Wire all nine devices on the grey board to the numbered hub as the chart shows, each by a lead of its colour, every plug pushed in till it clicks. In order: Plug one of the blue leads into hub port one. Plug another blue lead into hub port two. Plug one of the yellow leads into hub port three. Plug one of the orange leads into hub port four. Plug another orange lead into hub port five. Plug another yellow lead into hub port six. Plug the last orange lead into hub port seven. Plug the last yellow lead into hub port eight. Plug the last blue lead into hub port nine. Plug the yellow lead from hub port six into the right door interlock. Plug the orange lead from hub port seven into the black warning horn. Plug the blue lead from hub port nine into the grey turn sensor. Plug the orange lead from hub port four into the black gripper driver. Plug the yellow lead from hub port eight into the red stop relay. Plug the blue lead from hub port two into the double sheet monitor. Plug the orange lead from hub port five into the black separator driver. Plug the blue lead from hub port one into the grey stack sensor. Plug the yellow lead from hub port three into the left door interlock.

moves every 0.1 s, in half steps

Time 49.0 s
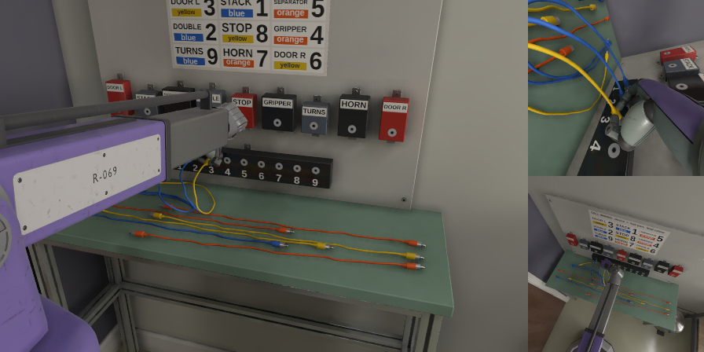C526 R461621525516582555406495535000t519537604i519559603m507532570r492529564l483531556e473574467

R504498512
R507498515t501521485
R508498518
R508498518
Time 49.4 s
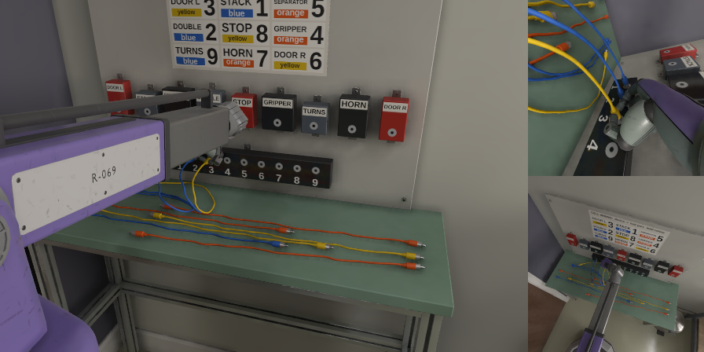C526 R461621527516582555406495534000t521536604i519558602m507532569r492529564l483531556e473574469

hold
hold
hold
R502500501500500500500
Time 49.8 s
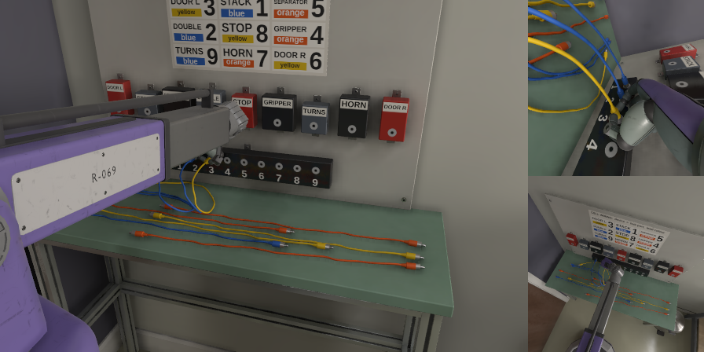C526 R461621527516582555406495534000t522537604i519558602m507532569r492529564l483531556e473574470

hold
hold
hold
R501498498
hold
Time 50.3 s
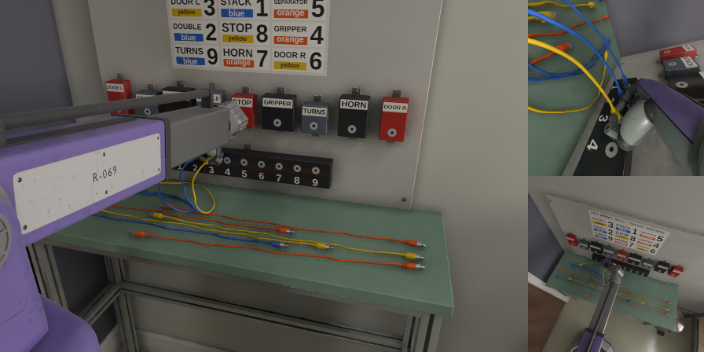C526 R461621527516582555406495534000t521537605i519558602m507532569r492529564l483531556e473574469

hold
hold
hold
R501498498
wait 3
Rt500513492i502490494
Rt500502499i500498499r500500499
Rt500499500i500501500r500500499l500500499
Rr499500500l499500500
Rt500499499i500501500r499500500l500500501
Rt500499500i500501500r500500501l501500501
Rt499496500i499504501r501500500l501500500
Rt498493501i499506502m500500503r500500504l500501504
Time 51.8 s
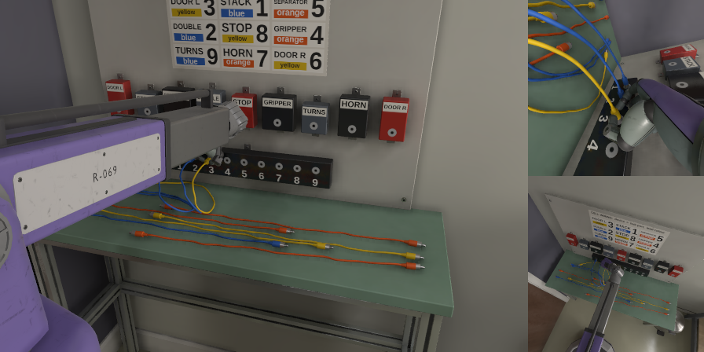C526 R461621527516582555406495534000t521534605i519561603m507532569r492529565l482531556e473574469

Rm500502511r500499506l500500508
Rt498498499m500501508r499502509l500501510
R501492492i500500501m499503511l500500506
R501484479m499502507r500501504
